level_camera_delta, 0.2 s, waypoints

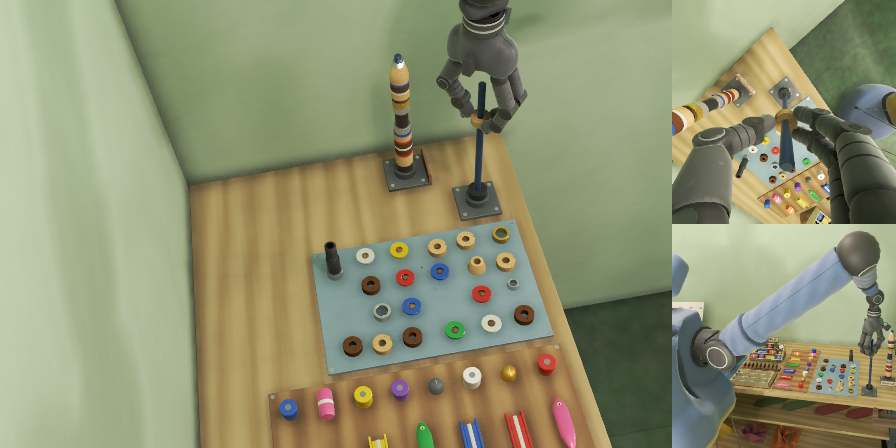R 126 991 943, 0 100 0, 83 0 -56, 21, tips 0 -23 175, 15 21 177, -15 21 177. Base. Camera 1220, -9 80 60, 99 11 0

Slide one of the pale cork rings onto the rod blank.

R500519499500500500486t500510497i500492498m500490497 B500500500
